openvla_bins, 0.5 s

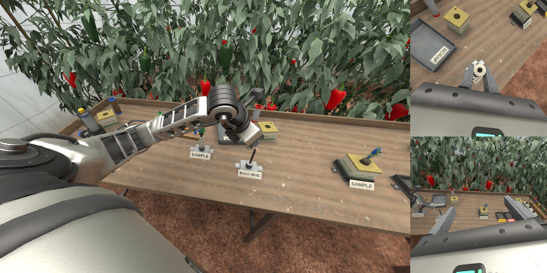R 381 14 -16, 30 -42 86, 92 -12 -38, 110. L 153 10 442, 56 37 74, 43 63 -65, 22. Base. Head 32 44. Camera 490, 0 -72 -69

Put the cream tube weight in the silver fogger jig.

128 128 128 128 128 128 255 147 132 144 129 129 127 1 128 128 128 128 128
